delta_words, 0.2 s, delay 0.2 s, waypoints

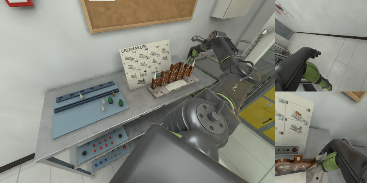R 375 384 694, -17 98 2, 5 -1 100, 7, tips 15 32 124, 15 61 126, 7 46 63, -10 43 55, -22 42 51. L -492 309 -311, -1 100 0, 99 1 -10, 96, tips 15 12 123, 21 -106 124, 4 -106 125, -13 -107 122, -28 -104 102. Base. Head -52 46. Camera 565, 0 72 70, 100 0 0

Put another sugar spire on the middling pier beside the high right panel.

R right 1 down 1 near 3 tipright 1 close 7t501508498i501492498m500499501r500500500l501499501 L right 0 tipaway 0 B501500500 E503500
